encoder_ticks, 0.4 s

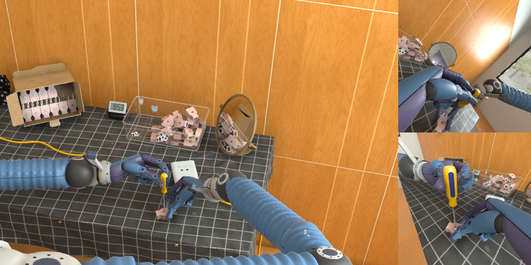R joints 80 66 -94 100 128 -33 -12, 676 -294 628, -31 56 -77, 88 47 -1, 15, tips 17 20 145, 15 61 142, 7 37 67, -9 32 59. L joints 66 21 -81 93 -2 6 148, 671 -275 744, -38 -93 -1, -93 38 -3, 13, tips 17 -27 145, 24 -55 142, 7 -55 143, -9 -29 61. Torso joints 216. Camera -521 -616 1936, 76 15 -64, 22 -97 3
2959,2797,975,3186,3504,1675,1911,15,17,20,145,15,61,142,7,37,67,-9,32,59,2793,2284,1131,3101,2028,2119,3728,13,17,-27,145,24,-55,142,7,-55,143,-9,-29,61,216

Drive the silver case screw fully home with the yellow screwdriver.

2957,2796,975,3185,3505,1677,1908,0,15,29,145,16,52,139,7,37,66,-9,33,59,2890,2250,1038,2983,2014,2352,3814,0,18,-57,141,21,-40,136,5,-41,135,-9,-29,61,217
